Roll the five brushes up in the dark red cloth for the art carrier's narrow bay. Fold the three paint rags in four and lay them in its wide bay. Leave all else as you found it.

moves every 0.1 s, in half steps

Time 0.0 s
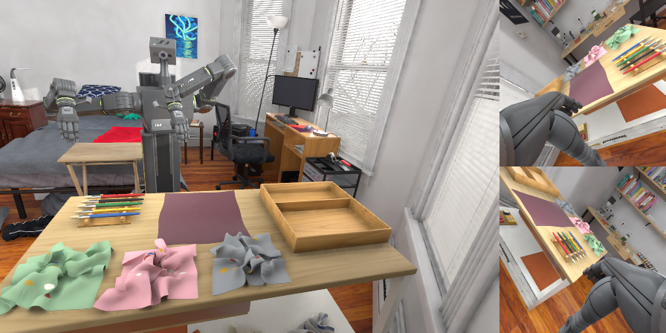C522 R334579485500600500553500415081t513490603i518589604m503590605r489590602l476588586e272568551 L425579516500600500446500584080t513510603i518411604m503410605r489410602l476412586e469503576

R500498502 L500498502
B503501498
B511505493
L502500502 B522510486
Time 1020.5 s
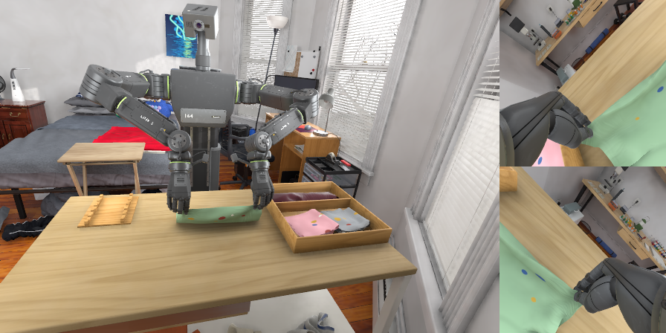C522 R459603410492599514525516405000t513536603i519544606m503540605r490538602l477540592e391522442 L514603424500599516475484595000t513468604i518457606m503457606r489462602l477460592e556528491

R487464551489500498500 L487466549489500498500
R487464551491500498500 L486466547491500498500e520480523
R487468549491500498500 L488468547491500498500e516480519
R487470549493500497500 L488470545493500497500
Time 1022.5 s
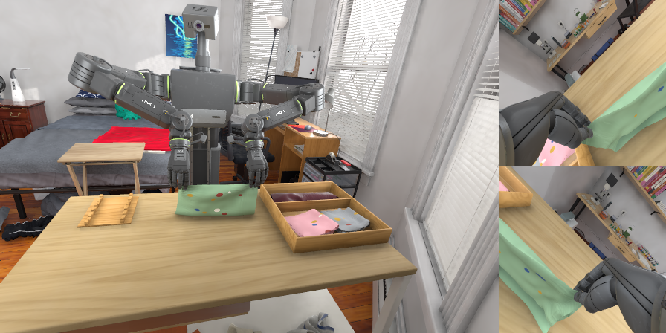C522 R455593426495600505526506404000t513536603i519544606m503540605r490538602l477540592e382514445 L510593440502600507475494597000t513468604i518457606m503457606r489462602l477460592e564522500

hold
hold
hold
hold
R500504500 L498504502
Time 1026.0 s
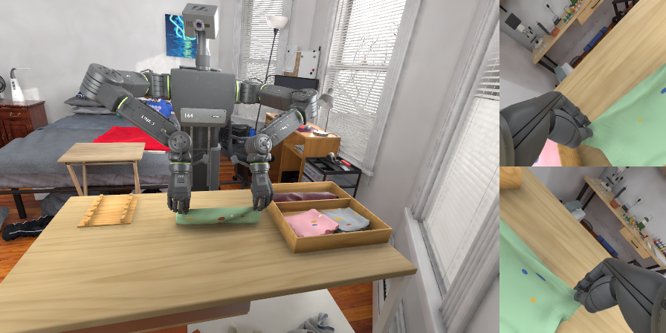C522 R459606411491598517525519405000t514536603i519545606m503540605r490538602l477540592e391521442 L514606424498598519475481595000t513468604i518457606m503457606r489462602l477460592e556528491

hold
hold
R502504498502500500500 L502504498502500500500
R502510491 L502510491
R503520483504500501500 L503520485504500501500
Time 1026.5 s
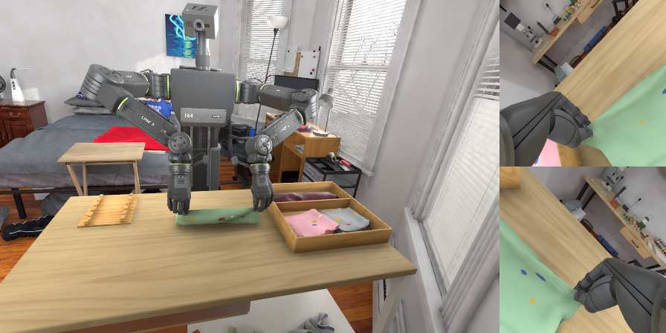C522 R459606410491598518525519405000t514536603i519545606m503540605r490538602l477540592e392522442 L515607423499598520475480595000t513468604i518457606m503457606r489462602l477460592e555528490

R504526479506500501500 L504524479504500501500
R506528479506500501500 L506528479506500501500
R506528479506500501500 L506528479
R506526479504500501500 L504528479504500501500
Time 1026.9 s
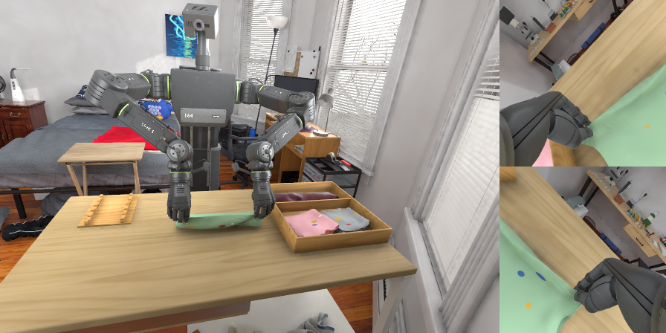C522 R460611407491597521525523406000t514536603i519545606m503540605r490538602l477540592e395526441 L516611420498597523475477594000t513468604i518457606m503457606r489462602l477460592e552531488

R505526481504500501500 L505526481504500501500
R503522485 L503522485504498501500
R502518487502500502500 L502516489
L501510494502500502500
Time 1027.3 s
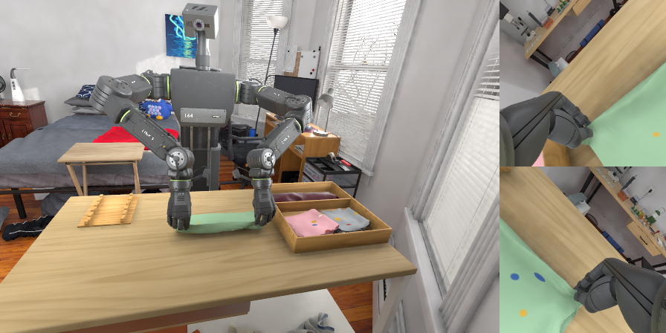C522 R461615404490597524525526407000t514536603i519545606m503540605r490538602l477540592e398529441 L517615417497597526475474593000t513469604i518457606m503457606r489462602l477460592e550534486

R502504498
L500500500500500500500
hold
hold
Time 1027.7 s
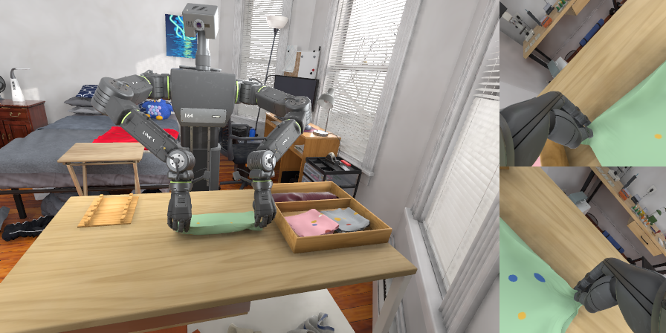C522 R461616403489596524525526407000t514536603i519545606m503540605r490538602l477540592e399530441 L516616416497596526475474593000t513469604i518457606m503457606r489462602l477460592e549535485

hold
R496492509498500498500 L499492506
R495486517 L498486513498500498500
R493476528493500497500 L495478519496500499500
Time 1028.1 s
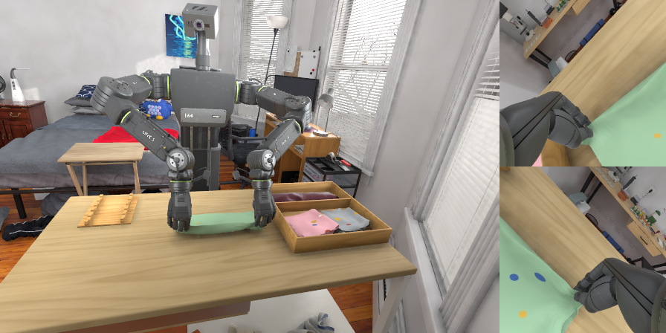C522 R461615404490597523525525406000t514536603i519545606m503540605r490538602l477540592e398529441 L517615416497597526475474593000t513469604i518457606m503457606r489462602l477460592e549534486

R492470536493500497500 L492474524494500499500
R491466540491500498500 L493472526
R490466543494502499500 L493472528496502499500
R490468543494504499500 L493472526496504499500e517478513
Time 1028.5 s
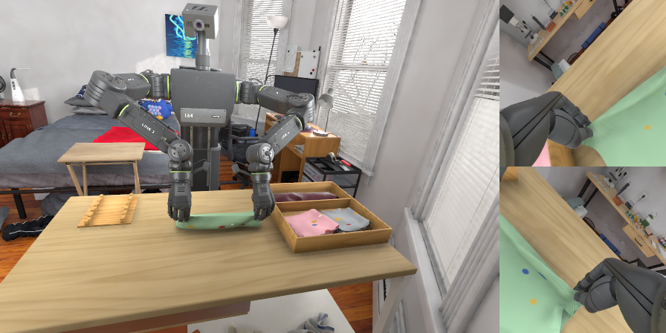C522 R460610409491598519525521405000t514536603i519545606m503540605r490538602l477540592e393525442 L515611420498597523475477594000t513469604i518457606m503457606r489462602l477460592e553532488

R490470543494506499500e482472503 L493476526496506499500e514480512
R490470545494508499500 L493476526496508499500
R490468545494508499500 L493476528496508499500
R489468549492508499500 L491474530494510499500
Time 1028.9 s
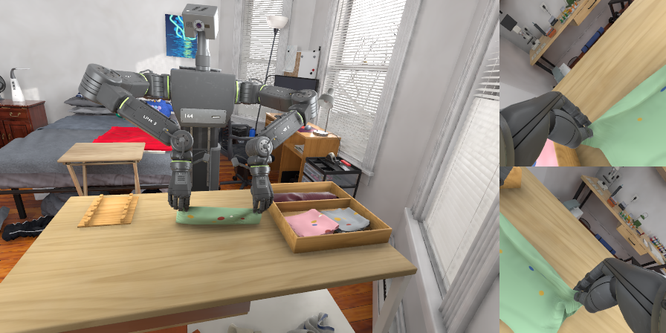C522 R458605416493599516521517404000t514536603i519545606m503540605r490538602l477540592e390521442 L515607424499598520479480596000t513468604i518457606m503457606r489462602l477460592e556528491

R488466553491510498500 L490472534494510499500
R488464557491510498500 L489470537492510499500
R488466555491510498500 L489470539491510498500
R490472547492508499500 L492474532492508499500
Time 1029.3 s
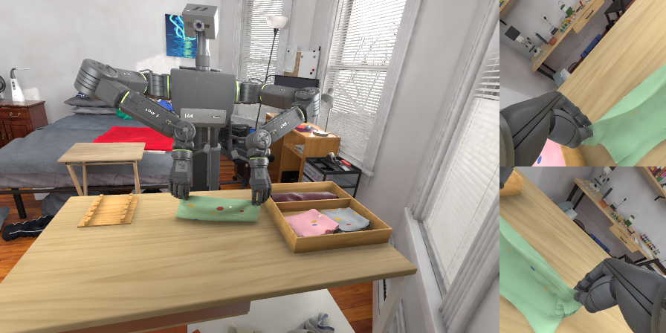C522 R456600425495599511516511402000t514536603i519545606m503540605r490538602l477540592e387518443 L513603429501599516484485598000t513468604i518457606m503457606r489462602l477460592e559526495

R492478536 L493482526494506499500
R494488523 L495490517
hold
hold
